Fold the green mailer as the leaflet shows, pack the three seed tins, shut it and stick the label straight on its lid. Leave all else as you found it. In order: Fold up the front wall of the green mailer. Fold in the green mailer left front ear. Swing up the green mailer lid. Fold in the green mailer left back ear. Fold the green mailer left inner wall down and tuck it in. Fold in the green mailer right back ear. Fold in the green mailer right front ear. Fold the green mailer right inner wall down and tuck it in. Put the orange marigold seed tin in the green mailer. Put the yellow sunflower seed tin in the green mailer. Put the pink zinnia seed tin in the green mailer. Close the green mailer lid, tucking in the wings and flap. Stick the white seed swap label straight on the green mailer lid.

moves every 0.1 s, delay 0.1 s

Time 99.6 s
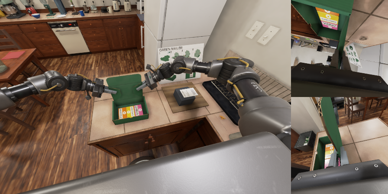C552 R488616355417553483479500598008e599564332 L456616348583553516481500598007e368560282 E488552

hold
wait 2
R500498499
R500498498
hold
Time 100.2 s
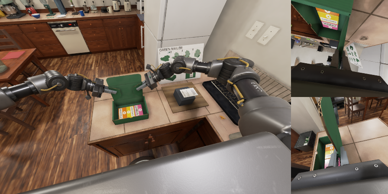C552 R488616355417553483480500598008e599564332 L456616348584553516482500598007e368560282 E488552

hold
hold
R501500495509501502500 L501501496509498502500
R501501491518501504500 L502502492518498504500
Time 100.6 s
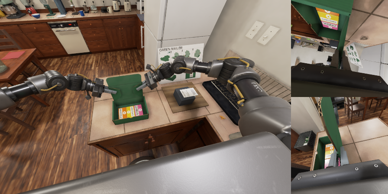C553 R489616353416553488480491598008e600564331 L456616347583552520482491598007e367560281 E488552

R502502488522500505500 L502503489522498505500
R502503489523500505500 L502504490523498505500
R501505490523501506500 L502507492523498504500
R501507491523501506500 L502509493523498504500
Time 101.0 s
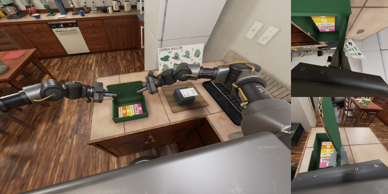C552 R489618350413550502481463591008e607569327 L457618344580549535483463591007e362564274 E488552

R501508492522500506500e513516488 L502510493522498504500e492516484
R501509492522500506500 L502511493523498504500e495518485
R501511492523501506500 L501512494523498504500
R501511493521501506536 L501513495521499503500
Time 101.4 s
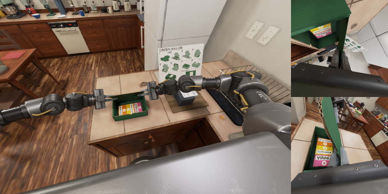C552 R490623347410540519485432571008e612576322 L457623340576540551487432572007e359571268 E488552

R501509495513500504500 L501509498514499502500
R503504496505500502500
R518498494
R535492492
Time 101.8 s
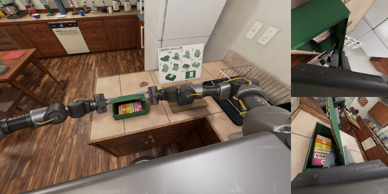C552 R495624344409536522486426566044e616580318 L458624340575536555488426566007e360575265 E488552

R544487491500500501500
R543484490499500500460
R528470490492502494460e524464491
R510455490484504487460e506448510 L499500500
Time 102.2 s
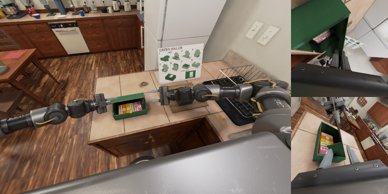C552 R509614340412542521484431571022e629571310 L457624340575537555488426566007e358575266 E488552

R485452492481505483470e478444532
R465460493480505482500e449444547
R450475491480505482500e425446553
R444490487480506482500e413452547
